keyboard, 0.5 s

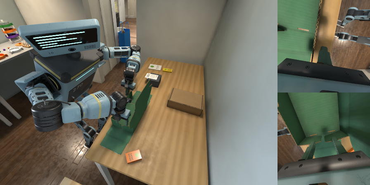R -103 695 484, 1 100 0, 92 -1 -39, 57. L -95 740 801, -16 98 -8, -90 -11 42, 0. Base. Camera 780, 0 67 74, 100 -1 0

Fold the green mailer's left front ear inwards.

R> a1 z2 L> d59 r2 s32 k2 q1 l4
